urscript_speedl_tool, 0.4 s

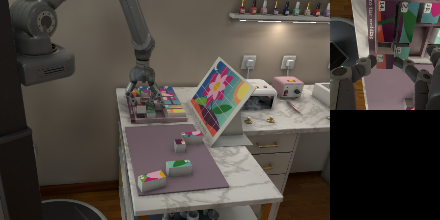R -69 618 1315, 0 100 0, 98 0 18, 33, tips 0 -29 175, 30 95 176, 0 27 178, -30 95 177. Base. Camera 717, 3 44 90, 100 -6 0

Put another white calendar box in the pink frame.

speedl(in_tool([0.003, 0.000, 0.036, 0.00, 0.00, 0.00]), a=5)
rq_move(225)
set_thumb([0.000, 0.000, 0.000])
set_index([0.000, 0.000, 0.000])
set_middle([0.000, 0.000, 0.000])
set_ring([0.000, 0.000, 0.000])
set_base([0.000, 0.000, 0.000])
